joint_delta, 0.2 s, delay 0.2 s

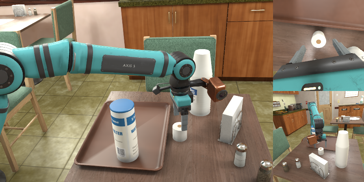R joints 20 24 82 0 73 10, 843 -277 827, 0 0 -100, 50 87 0, 92. Camera 218 -871 1438, 51 71 -49, 78 -62 -8

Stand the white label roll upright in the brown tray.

R499514538500449501500
